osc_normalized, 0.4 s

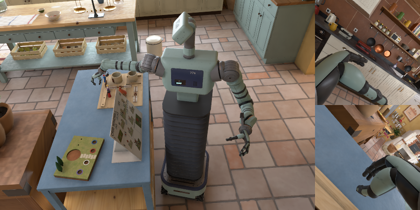R -165 -757 951, 4 -8 -100, 34 -94 8, 23, tips 13 21 104, 18 57 105, 3 57 105. L 426 288 1145, 65 -76 -9, -76 -65 -3, 81, tips 13 10 103, 18 -89 104, 3 -89 105. Base. Camera 1208 140 2134, -70 -21 -68, -23 97 -6

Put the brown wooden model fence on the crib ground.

[-0.459, 0.111, -0.116, 0.034, 0.012, -0.112, 0.47, -0.001, 0.009, 0.000, 0.000, 0.000, 0.000, 0.000, 0.000, 0.000, 0.000, 0.000, 0.000, 0.000, 0.000, 0.000, -1.00, 0.000, 0.000, 0.000, 0.000, 0.000, 0.000, 0.000, 0.000, 0.000, 0.000, 0.000, 0.000]
